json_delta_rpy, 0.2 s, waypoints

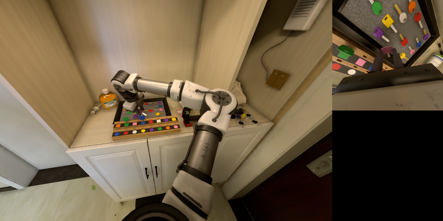R 766 20 69, 28 -20 -94, 77 -54 35, 26. Base. Head -12 38. Camera 254 -18 457, 77 -17 -61, -21 -98 0

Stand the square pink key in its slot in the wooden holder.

{"arm": {"position": {"x": -12.6, "y": 12.9, "z": 10.0}, "rotation": {"roll": 11.2, "pitch": -10.0, "yaw": -10.4}, "grip": 0.00}, "base": {"forward": 0.1, "left": 0.0, "turn_left": 0.0}, "head": {"pan": -0.1, "tilt": 0.0}}
